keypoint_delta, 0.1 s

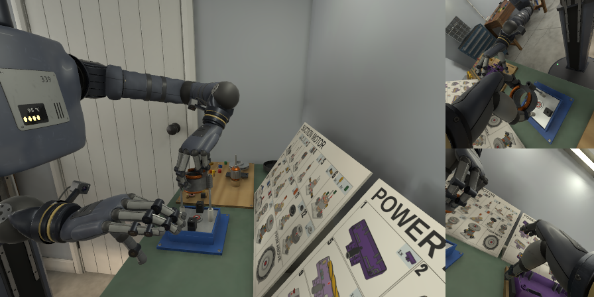R -110 246 313, 77 64 2, 64 -76 -11, 96, tips 15 -12 123, 21 106 124, 4 106 125, -13 107 122, -28 104 102. L -70 222 511, 0 100 2, 61 -1 79, 54, tips 15 -12 124, 24 -82 126, 6 -81 125, -10 -42 56, -22 -41 51. Base. Camera 372, 0 28 96, 100 1 0

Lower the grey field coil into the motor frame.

R500500500t500500500i500500500m500500500r500500500l500500500 L500503499490500488508500511t503464491i498521497m500518496r500501500l501501500 B500500500
